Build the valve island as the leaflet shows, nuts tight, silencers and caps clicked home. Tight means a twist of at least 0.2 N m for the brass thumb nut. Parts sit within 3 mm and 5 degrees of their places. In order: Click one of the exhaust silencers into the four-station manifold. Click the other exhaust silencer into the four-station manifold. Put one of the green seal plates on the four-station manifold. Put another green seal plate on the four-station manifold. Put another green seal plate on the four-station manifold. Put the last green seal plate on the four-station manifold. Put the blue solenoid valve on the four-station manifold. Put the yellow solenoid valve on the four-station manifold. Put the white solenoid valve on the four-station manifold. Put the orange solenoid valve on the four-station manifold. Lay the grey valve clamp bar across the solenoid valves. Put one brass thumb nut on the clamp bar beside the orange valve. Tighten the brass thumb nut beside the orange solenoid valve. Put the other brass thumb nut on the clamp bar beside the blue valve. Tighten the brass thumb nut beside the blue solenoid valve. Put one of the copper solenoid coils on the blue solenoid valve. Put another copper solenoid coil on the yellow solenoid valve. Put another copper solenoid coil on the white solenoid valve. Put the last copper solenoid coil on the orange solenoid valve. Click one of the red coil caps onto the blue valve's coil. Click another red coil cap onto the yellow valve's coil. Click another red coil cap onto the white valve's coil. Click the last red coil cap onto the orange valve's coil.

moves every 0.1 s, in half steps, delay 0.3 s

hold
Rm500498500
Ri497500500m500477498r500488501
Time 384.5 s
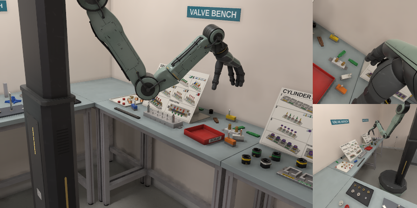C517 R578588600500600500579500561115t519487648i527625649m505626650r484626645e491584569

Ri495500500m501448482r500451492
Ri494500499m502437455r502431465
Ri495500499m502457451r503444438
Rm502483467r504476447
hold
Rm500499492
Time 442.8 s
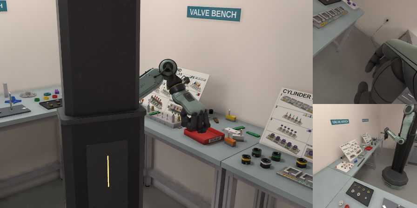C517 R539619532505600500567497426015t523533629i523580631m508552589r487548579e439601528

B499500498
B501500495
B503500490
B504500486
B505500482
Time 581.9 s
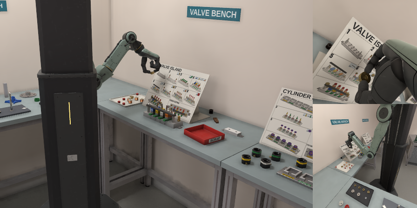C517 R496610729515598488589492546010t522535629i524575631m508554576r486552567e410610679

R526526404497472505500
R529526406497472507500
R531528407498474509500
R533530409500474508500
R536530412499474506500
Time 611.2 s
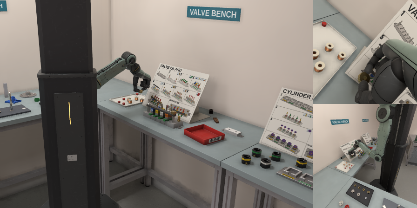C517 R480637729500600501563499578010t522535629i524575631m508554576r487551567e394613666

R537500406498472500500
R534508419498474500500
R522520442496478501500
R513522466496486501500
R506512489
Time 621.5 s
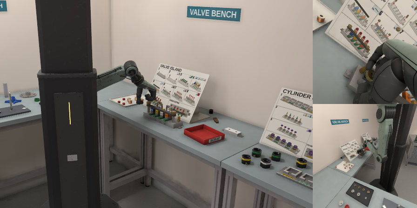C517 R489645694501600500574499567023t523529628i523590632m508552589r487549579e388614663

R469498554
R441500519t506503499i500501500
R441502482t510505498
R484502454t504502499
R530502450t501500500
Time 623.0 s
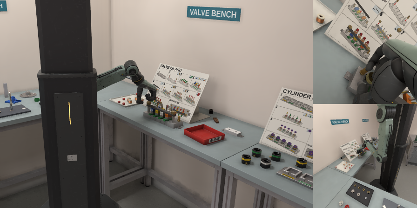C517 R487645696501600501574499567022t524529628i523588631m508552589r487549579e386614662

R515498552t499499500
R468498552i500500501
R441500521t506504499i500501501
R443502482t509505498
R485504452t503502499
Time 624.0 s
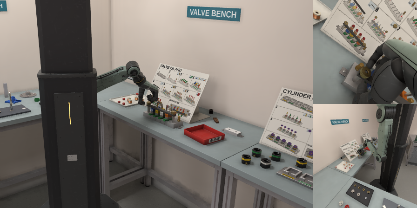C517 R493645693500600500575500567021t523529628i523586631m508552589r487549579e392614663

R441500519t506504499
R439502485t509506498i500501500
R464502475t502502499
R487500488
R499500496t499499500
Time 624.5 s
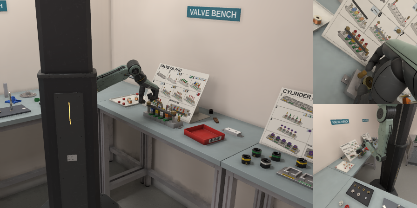C517 R487645699500600500575500567020t523529629i523584630m508552589r487549579e386614662

hold
R505500497
R523500475
R542500458
R565500480i498497500
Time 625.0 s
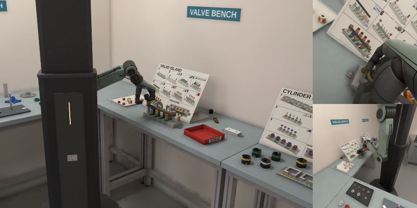C517 R485645697500600500575500567021t523528628i523584630m508552589r487549579e385614662

R560502522i499492499
R515498552i499497499
R467498554i500501500
R439500521t505504499i500501500
R441502482t509505498
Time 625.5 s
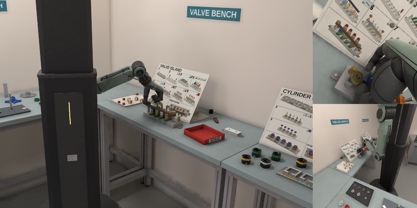C517 R496645697499600499575501566023t517525629i523583630m508552589r487549579e396613664

R485504452t503502499
R530500450t501500500
R561500479t500499500
R562502519i499494499
R519500549
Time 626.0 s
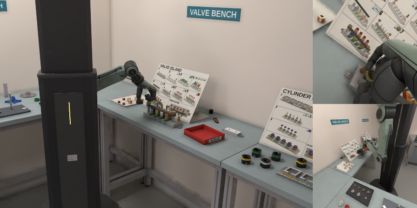C517 R489645695501600500574499567023t523529628i524589631m508552589r487549579e388614663

R468498552
R439500521t505504499
R437502483t510505498i500501500
R482502453t505503499
R526500449t501500500
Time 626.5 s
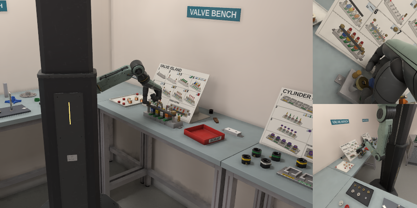C517 R490645700500600500574500567022t519527629i523583630m508552589r487549579e390614663

R539502479
R534502507498502498500i496496499
R528500506500492498500i496498500
R520498498500478500500i497503502
R502500502500470502500
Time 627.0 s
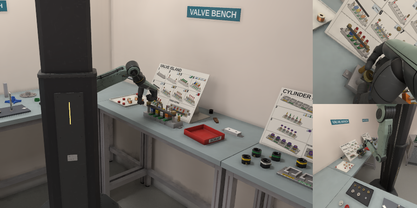C517 R489646697500600500572500569018t523529629i525580629m508552589r487549579e389614663

R497498507500468500500i500501500
R497498505500466500500
R498500500500466500500
R502500500500466502500
R502500502500466502500
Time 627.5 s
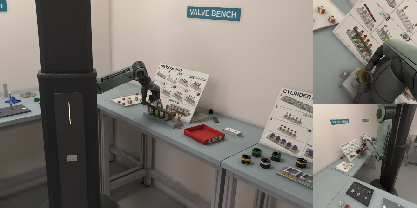C517 R491645697501600500551500586020t523529629i523584630m508552589r487549579e398613663

R500500502500466500500
R498500500500466500500
R500498500500468500500
R502500500500470502500
R502500500500480502500
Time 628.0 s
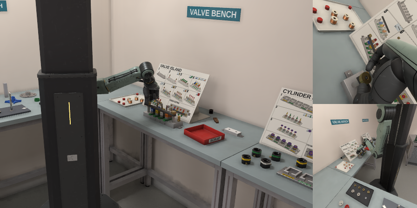C517 R491645697501600500520500598020t523529629i523584630m508552589r487549579e407612663

hold
hold
hold
hold
Rt499503500i500497500
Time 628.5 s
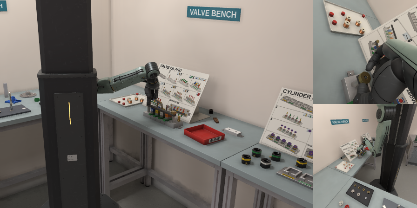C517 R492645697500600500505500600020t523529629i523584630m508552589r487549579e412610663

Rt500505500i501495500
hold
Ri500495500
Ri500495500
Rt500496500i501495500
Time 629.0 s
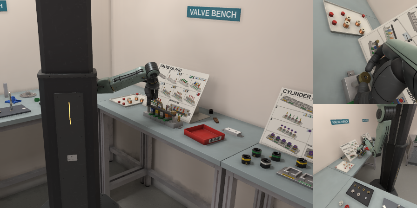C517 R492645697500600500506500600014t522533629i523580630m508552589r487549579e412611663

Rt500498500i500499500
Rt500506498i501494497m500500498r500500499
Rt501515495i502488494m500499496r500500496
Rt502518492i503484491
Rt502516493m500500496r500500496
Rt502518493i504482491m500500496r500500497
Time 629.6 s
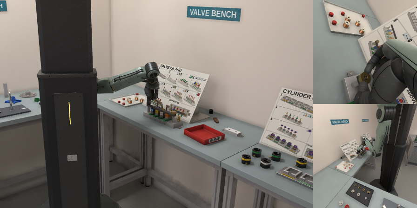C517 R492645698500600500506500600010t522535628i524575630m508552587r487549578e412611663

Rm500500496r500500497
Rm500500496r500501497
Rm500500496r500501497
R496502501500508500500
R496502499500522500500t500517492i500482490m500501497r500501497
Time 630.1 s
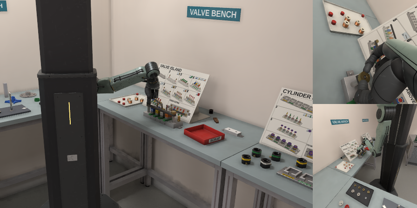C517 R492645697500600500506500600009t524536629i527575631m508552581r487549572e413610663

R496502499500530500500
R498502498500532500500
R500502498500534500500t505517492m500501499r500501499
R500502498500536500500
R500502498500536498500
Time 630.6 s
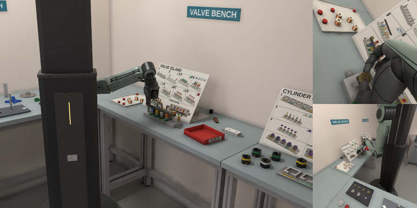C517 R491645697500600500525500597009t519536629i527575631m508553577r487551568e406612663

R500502498498536498500
R500502498498536500500
R502502498500536500500
R503502497500536498500t509517492
R502502498500536498500
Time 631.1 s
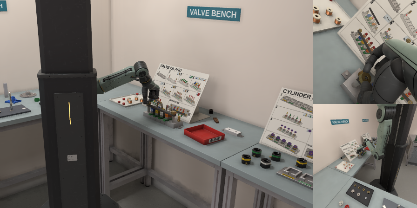C517 R491645697500600500555500583009t518536628i527575631m508554576r487551567e397613663

R502502498500536500500
R502504498500538500500
R501504496500538498500
R501504496500538498500
R501502496500530500500
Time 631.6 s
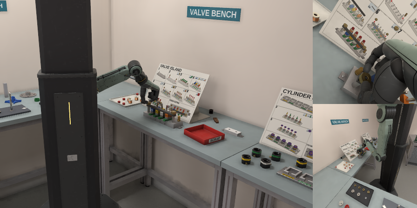C517 R491645697500600500579500562009t518536628i527575631m508554576r487551567e390614663

Rt510517492i500481489
hold
hold
Rt503517491
Rt500509496i502490496
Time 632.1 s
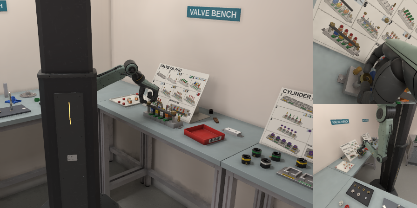C517 R491645698500600500588500547010t521536629i524575631m508554576r487551567e386614662

Rt499500500i500500501
Ri500501500
Rt498499500
R503502495500502500500t499498500i500501499
R500502500t499498500
Rt499494500i499505499m500500501r500500501
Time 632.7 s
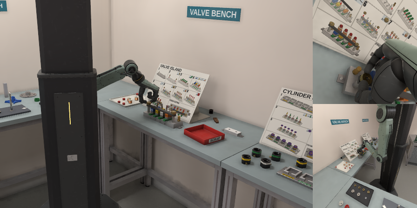C517 R491645697500600500589500546011t522535629i524577632m508554576r487551567e386614662

Rt500493500i498508499m500499506r500498506
Rt501496500m500500507r500499506
Rt501500500i500502500m500500507r500499507
Rm500500507r500499506
Rm500499506r500498505
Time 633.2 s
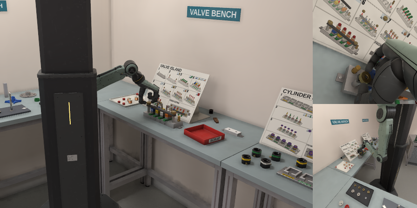C517 R491645697500600500589500545022t521528629i523584630m508553580r487550571e386614662

Rr500499503
hold
hold
Rt500503500i500497500
Rt500504500i500495500
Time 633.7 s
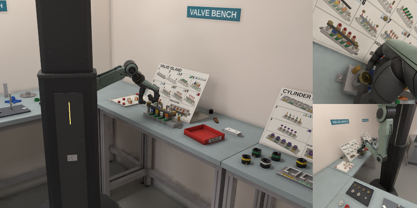C517 R491645697500600500589500545020t522529629i523584630m508552589r487548579e386614662

Rt500504500i500495500
Ri500495500
Rt500502500i500495500
Rt500502500i501495500
Rt500503500i500501500
Rt501502498i501497498
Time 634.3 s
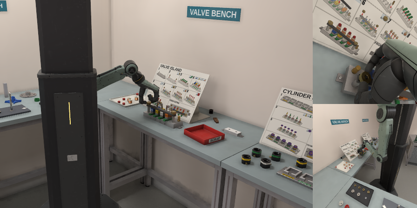C517 R491645697501600500589500545012t522534629i523577631m508552589r487548579e386614662

Rt501508496i502489495m500500497r500500497
Rt502515493i503483492m500500496r500500496
Rt501516493i503482491m500500496
Rt501518493i503481491m500500496r500500497
Rm500500496r500500497
Rt502517492i504481490m500500496r500500497
Rm500500496r500501497
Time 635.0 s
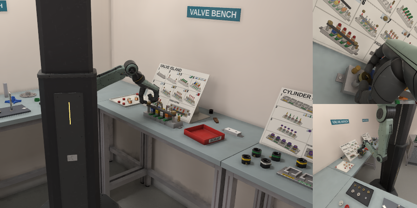C517 R491645697500600500589500545009t522536628i524576630m508552585r487548575e386614662

R500502498500508500500
R498502500500524500500m500500497r500501497
R498502500500526500500
Rm500501498r500501498
hold
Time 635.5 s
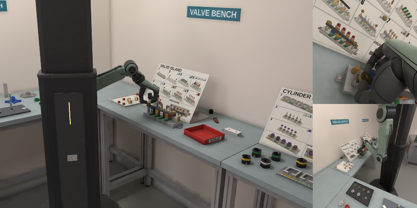C517 R491645697500600500592500540009t523536629i525575631m508552579r487549571e385614662

Rm500501499r500502499
hold
R498500498500510500500
R498502498500526500500
R498502498498526500500
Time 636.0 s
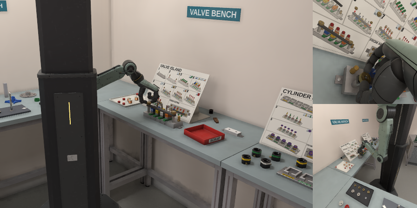C517 R491645697501600500595499532010t521536628i526575631m508554576r487552568e385614662

R498502498498514500500t506517492
R499502496500506502500
hold
hold
R497502497500518500500t508518492
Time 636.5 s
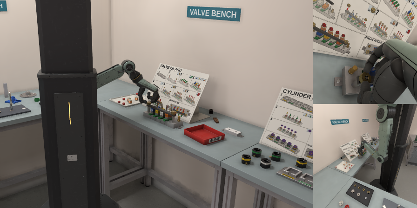C517 R491645697501600500598499519009t518536628i526575631m508554576r487552568e384614662

R497502497500532500500
R499502496498524500500
hold
R499502494
Rt510518492
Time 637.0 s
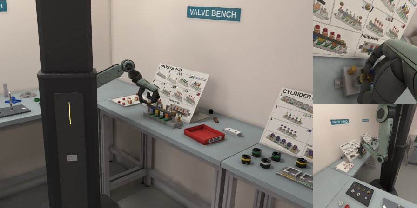C517 R491645697501600500600499505009t518536628i527575631m508554576r487552568e384614661

Rt507514495i500484492
Rt502505499i500495498
Rt499500500i501500500
Rt499499500i501501500
Ri500501500
Rt499498500i500501500
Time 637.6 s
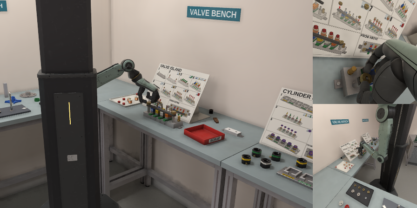C517 R491645697501600499600499505010t519536629i526576631m508554576r487552568e384614662

Rt499496501i500503500
Rt501492501i499508499m500499504r500499503
Rt502494500i497507499m500498508r500499506
Rt503498499i497503499m500498509r500499506
Ri497500499m500500508r500499506
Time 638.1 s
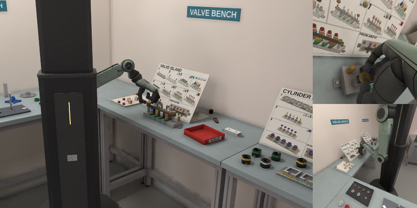C517 R491645696500600499600500504016t518532629i527580632m508554576r487552568e384614661

Rt502501500r500498505
Rm500501503r500498504
Rr500499503
hold
R500496500m499500501
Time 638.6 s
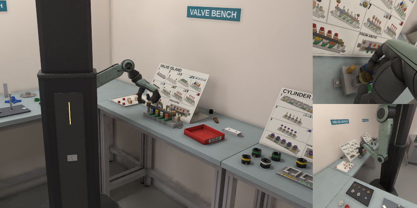C517 R491645696500600499600500504021t522528629i523584630m508552588r487549578e384614661

R497482505t500501500i500499501
R492468512500498500500
R479470537500496502500i500499500
R465484565500494502500
R454502582500492500500
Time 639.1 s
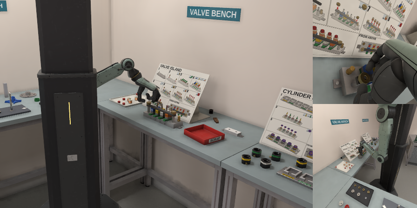C517 R490642698501600499600499504020t522529629i522584631m507552590r487548580e385614662

R450516589502492500500
R448524591502492502500
R448526591500492502500
R448526591500492502500
R450526589502492502500
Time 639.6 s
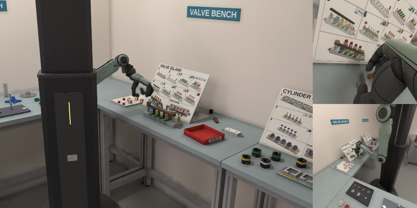C517 R478642719500600500599500511020t522529629i523583630m507552590r487548580e385614661

R451526586502492502500
R454524582502492502500
R461520568502494502500
R472514549502496502500
R485508526
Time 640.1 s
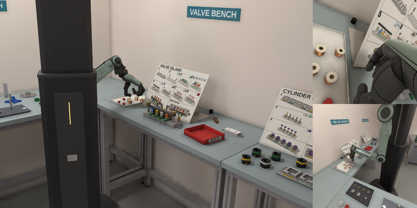C517 R464649744500600499598500518020t522529629i523583630m507552590r487548580e389614665

hold
hold
hold
R500518508500498500500
R498534517
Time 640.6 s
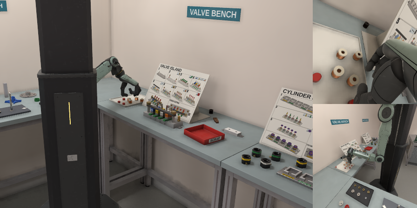C517 R460652750500600500598500519020t522529629i523583630m507552590r487548580e390614667

R497540515
R498536509
R498522502
hold
hold
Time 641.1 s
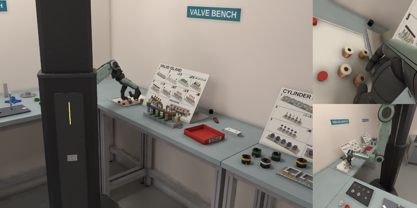C517 R460660753500600500598500520020t522529629i523583630m507552590r487548580e390613668

hold
Rt500503500i500497500
Rt500504500i501495500
Rt500504500i501495500
Rt500503500i501495500
Ri500495500
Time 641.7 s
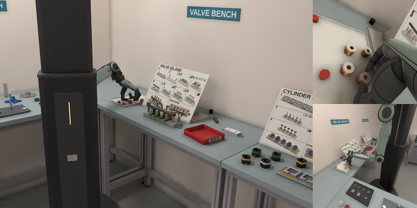C517 R460660753500600500598500520016t522531629i523581630m507552590r487548580e390614668

Rt500502499i500495500
Rt500503500i500499500
Rt500500499i500499499
Rt500502498i500497498m501500497r500500497
Rt500504497i501494497m501500496r500500496
Rt501504498m500500496
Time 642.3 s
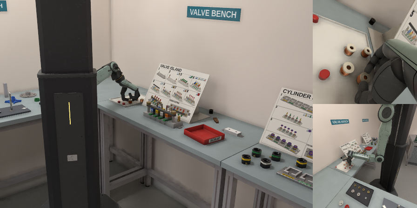C517 R460660753500600500598500520010t522535629i524575631m507552589r487548580e390614668

Rt501505499i501494498m500500496r500500497
Rm500500496r500500497
Rm500500496r500500497
Rm500500496r500501497
R502488500m500500496r500501497
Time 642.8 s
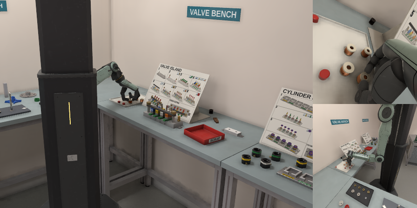C517 R460660753500600500598500520009t523536628i524574630m508552584r487549575e390614668

R502468498
R510448488m500501497r500501497
R522434471
R536432451
R549442434t500505498m500501499r500501499
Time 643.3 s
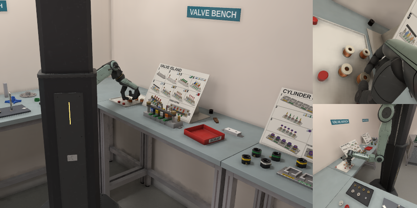C517 R460656753500600500598500520009t523536629i524574630m508553578r487550570e390614668

R555456425
R558464420498500500500
R562468417
R562470417
R562472417
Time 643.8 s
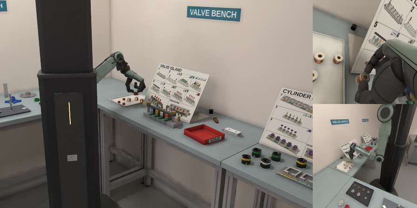C517 R472640736499600501598501520009t523536629i524574630m508554575r487551568e390614666

R562472417
R562472417498500500500
R562474417
R560484419
R557498422
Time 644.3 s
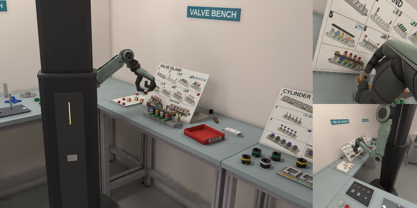C517 R489632713499600501598501521009t523536629i524574630m508554575r487551568e395613666

R544514439
R523532466
R508534488
R500518500
hold
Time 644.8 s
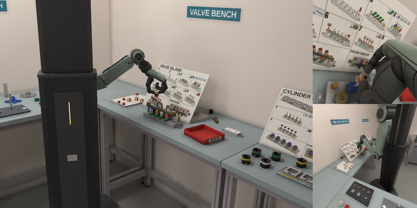C517 R504632693498600500598502521009t523536629i524574630m508554575r487551568e401613666

hold
hold
R500502502498500502500
R500504502
R500506502
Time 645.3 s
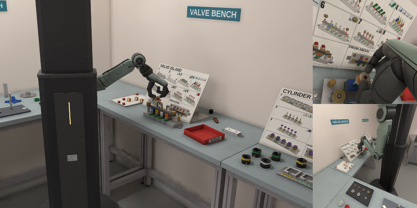C517 R504635693499600500598501521009t523536629i524574630m508554575r487551568e400613665

R500506500500500502500
R500508500
R500510500
R498514500
R498516500
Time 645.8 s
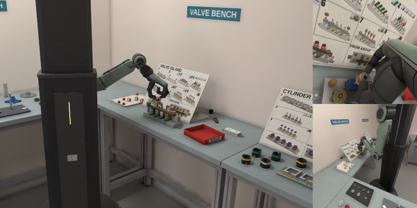C517 R504637693497600499598503521009t523536629i524574630m508554575r487551568e401613666

R500520500
R500520500
R500520500
R500518500
R500512500
